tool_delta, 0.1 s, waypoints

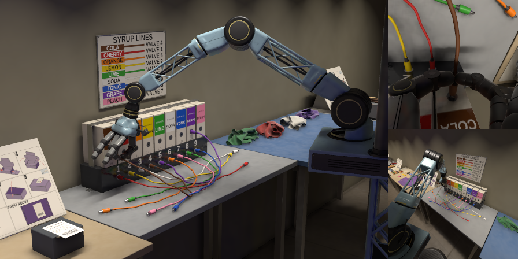R -296 640 2088, -24 97 -8, -57 -21 -79, 0, tips 0 -10 158, 30 114 165, 0 13 160, -30 115 164. Base. Camera 781, 0 24 97, 100 0 0

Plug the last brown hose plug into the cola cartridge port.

R496500500500500501501t500503499i500501499m500495497r500499500 B501500500
